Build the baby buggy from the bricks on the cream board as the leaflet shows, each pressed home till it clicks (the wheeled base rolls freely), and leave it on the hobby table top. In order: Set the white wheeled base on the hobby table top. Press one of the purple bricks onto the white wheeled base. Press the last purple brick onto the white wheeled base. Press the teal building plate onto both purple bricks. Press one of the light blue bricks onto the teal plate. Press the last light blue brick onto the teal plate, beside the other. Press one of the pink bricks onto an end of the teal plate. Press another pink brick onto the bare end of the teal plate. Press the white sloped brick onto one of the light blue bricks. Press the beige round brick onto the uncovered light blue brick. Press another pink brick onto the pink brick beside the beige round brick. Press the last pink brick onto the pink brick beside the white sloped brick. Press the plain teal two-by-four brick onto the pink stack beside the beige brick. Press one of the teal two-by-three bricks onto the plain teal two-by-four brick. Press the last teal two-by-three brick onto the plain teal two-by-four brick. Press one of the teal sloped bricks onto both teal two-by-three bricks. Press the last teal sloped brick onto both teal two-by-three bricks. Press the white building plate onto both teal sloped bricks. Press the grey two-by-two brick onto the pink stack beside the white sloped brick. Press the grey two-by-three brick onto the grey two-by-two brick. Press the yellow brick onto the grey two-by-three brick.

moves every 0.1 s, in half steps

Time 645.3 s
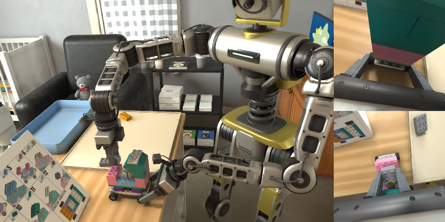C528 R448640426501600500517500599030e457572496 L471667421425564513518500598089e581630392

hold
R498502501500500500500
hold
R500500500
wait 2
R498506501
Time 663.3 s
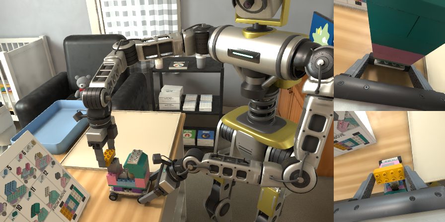C528 R443636427500600500520500598076e457569496 L471667421425564513518500598089e581630392

hold
hold
R498498501
R498480501
R499460503
R500444513
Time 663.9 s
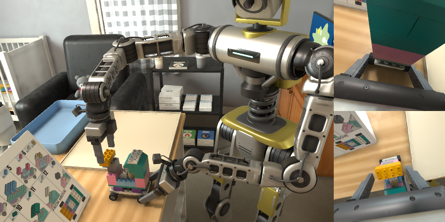C528 R443630427500600500520500598076e457567497 L471667421425564513518500598089e581630392

R500440530 L499502498499500498521
R502444551
R501454566
R503464565
R503474554 L502496499
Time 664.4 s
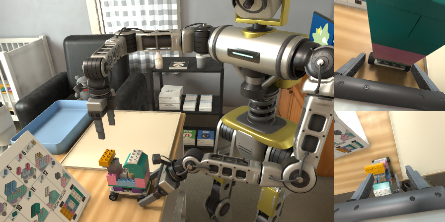C528 R444617442500600500520501598076e457562511 L471667421425565513518500598110e581630392

R501486532 L513478495
L528458494
L541436491
L550426490
L548426491
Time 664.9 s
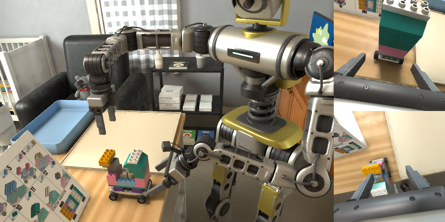C528 R444616444500600500520500598076e457561515 L481653419425565513518500598110e587630387

R500500500 L540438494
L524464495
hold
hold
hold
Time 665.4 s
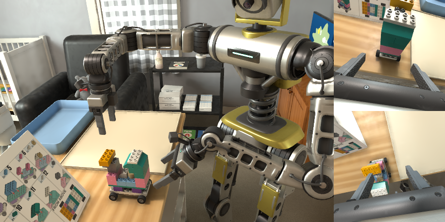C528 R444616444500600500520500598076e457561515 L485647419425565513518500598110e590629384

L500500500
hold
hold
hold
hold
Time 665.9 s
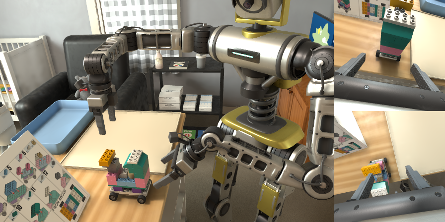C528 R444616444500600500520500598076e457561515 L485647419425565513518500598110e590629384

done
